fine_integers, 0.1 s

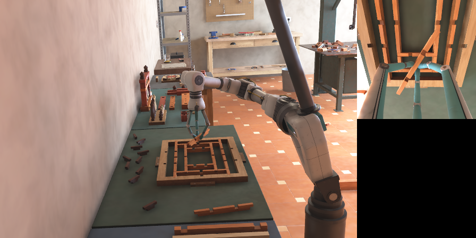R 512 -361 72, -1 2 -100, 87 -49 -2, 6, tips 0 -13 198, 4 6 197, -4 6 196. Base. Camera 548 1380 710, 3 -96 -29, -100 -1 -6
51156,-36149,7228,-26962,-15706,-32,566,0,-1299,19838,382,612,19652,-448,600,19641,0,0,0

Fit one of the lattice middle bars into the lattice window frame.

52245,-31049,7184,-25021,-18328,-4,1903,0,1036,18893,-1318,-1388,18552,1368,-1273,18541,-4,2,-1
